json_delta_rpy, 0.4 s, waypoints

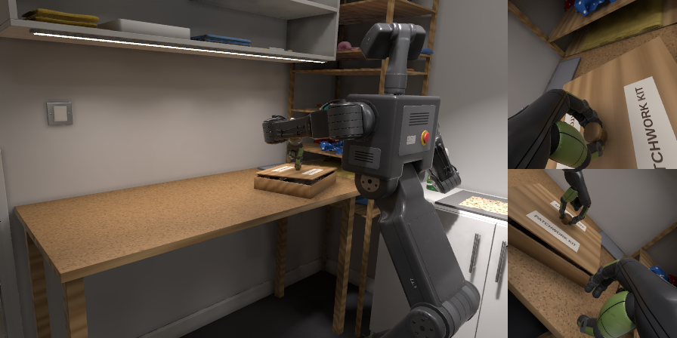R 336 -360 142, 17 3 -98, 95 25 18, 33, tips 15 23 124, 24 71 126, 7 71 126, -10 40 66, -21 39 60. L 555 -163 96, 1 0 -100, -65 76 -1, 15, tips 15 -32 124, 24 -63 125, 7 -61 125, -10 -43 56, -22 -41 51. Base. Camera -585 1087 453, 74 -64 -22, -65 -76 3

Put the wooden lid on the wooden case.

{"right": {"position": {"x": -0.2, "y": 0.2, "z": 0.2}, "thumb": {"thumb_x": 0.2, "thumb_y": 0.5, "thumb_z": -0.1}, "index": {"index_x": 0.0, "index_y": 0.1, "index_z": 0.0}, "middle": {"middle_x": 0.0, "middle_y": 0.1, "middle_z": 0.0}, "ring": {"ring_x": 0.0, "ring_y": 0.1, "ring_z": -0.5}, "little": {"little_x": -0.3, "little_y": 0.5, "little_z": -0.2}}, "left": {"position": {"x": 0.2, "y": 0.4, "z": -0.4}, "rotation": {"roll": 0.0, "pitch": -0.5, "yaw": 0.0}, "grip": 0.00, "thumb": {"thumb_x": 1.9, "thumb_y": -15.2, "thumb_z": -4.9}, "index": {"index_x": -2.0, "index_y": 10.1, "index_z": -3.6}, "middle": {"middle_x": -0.3, "middle_y": 5.9, "middle_z": -2.3}, "ring": {"ring_x": -0.2, "ring_y": 0.1, "ring_z": -0.2}, "little": {"little_x": 0.4, "little_y": 0.0, "little_z": -0.1}}, "base": {"forward": 0.2, "left": 0.0, "turn_left": 0.0}}
